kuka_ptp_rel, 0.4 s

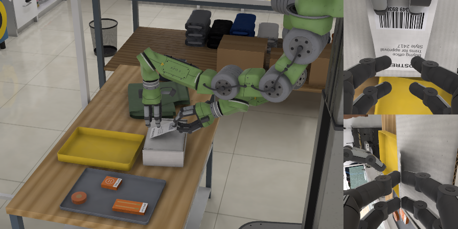R joints -46 -27 23 99 109 64 46, 485 -15 117, 91 0 -43, -43 1 -91, 0, tips 18 -5 146, 18 6 146, -18 5 146, -18 -6 146. L joints -23 24 41 34 46 -128 -21, 573 -10 127, -5 1 -100, 0 100 1, 22, tips 19 19 147, 18 -19 147, -18 -19 147, -18 19 147. Torso joints 747. Base. Camera 344 1666 1141, 8 -86 -50, -100 -9 -1

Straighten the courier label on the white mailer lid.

R: PTP_REL {A1 -0.02, A2 0.45, A3 -0.62, A4 -0.89, A5 -0.16, A6 -0.52, A7 1.00}
L: PTP_REL {A1 -0.55, A2 -1.34, A3 -3.99, A4 2.66, A5 -5.10, A6 7.43, A7 -3.97}
L: GRIP(22.2)
